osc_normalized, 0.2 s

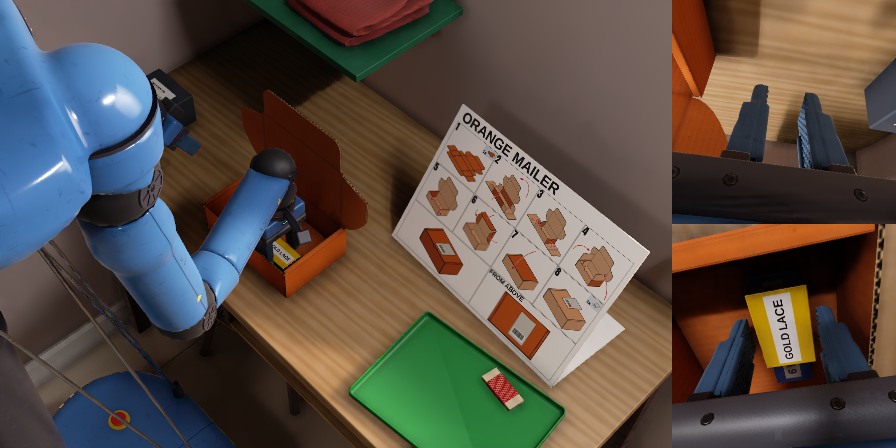R 428 -48 35, 0 0 -100, -100 -2 0, 53. L 421 213 131, 50 1 -87, -2 100 0, 28. Base. Camera -182 -870 1381, 42 46 -78, 74 -68 0

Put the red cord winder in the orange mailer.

[0.006, -0.013, 0.324, 0.000, 0.000, 0.000, -0.91, 0.000, 0.000, 0.000, 0.000, 0.000, 0.000, 0.41, 0.000, 0.000, 0.000]
